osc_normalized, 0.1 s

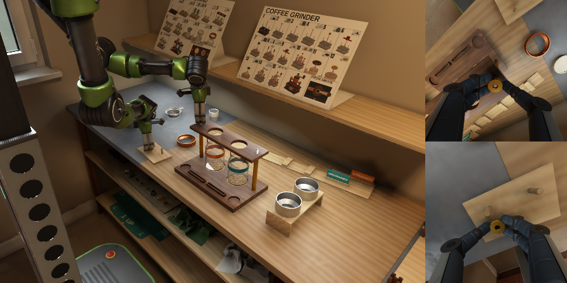R 386 53 847, 0 1 -100, -39 -92 -1, 17, tips 0 -17 145, 12 17 147, -12 17 146. L 510 -167 1024, 2 -3 -100, 67 74 0, 17, tips 0 18 145, 12 -16 146, -12 -16 146. Base. Camera -247 -1043 1623, 58 62 -52, 73 -68 0

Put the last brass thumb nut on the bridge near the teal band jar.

[-0.002, -0.004, 0.036, 0.000, 0.000, 0.000, 0.98, 0.000, 0.000, 0.000, 0.000, 0.000, 0.000, 0.000, 0.000, 0.000, 0.000, 0.000, 0.000, 0.000, 0.000, 0.000, 0.97, 0.000, 0.000, 0.000, 0.000, 0.000, 0.000, 0.000, 0.000, 0.000, 0.000, 0.000, 0.000]
